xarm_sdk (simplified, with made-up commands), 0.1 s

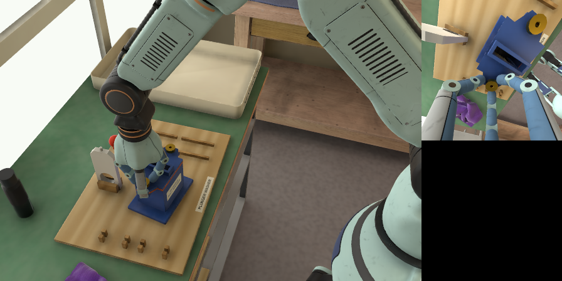R 443 181 123, 0 0 -100, -97 -25 0, 26, tips 0 -22 146, 18 8 146, -18 11 146. Base. Camera 4 525 814, 42 -55 -72, -79 -62 1
arm.set_servo_cartesian([442.8, 180.7, 123.3, 179.9, -0.1, -75.4])
arm.set_gripper_position(157)
arm.move_thumb(0.0, -22.1, 146.5)
arm.move_index(18.2, 8.1, 145.6)
arm.move_middle(-18.4, 10.7, 146.4)
base.move(0.0, 0.0, 0.0)

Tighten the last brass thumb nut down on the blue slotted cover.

arm.set_servo_cartesian([443.3, 180.6, 122.6, 179.9, -0.1, -78.4])
arm.set_gripper_position(111)
arm.move_thumb(0.0, -18.3, 146.6)
arm.move_index(15.1, 7.8, 146.5)
arm.move_middle(-14.5, 8.8, 146.4)
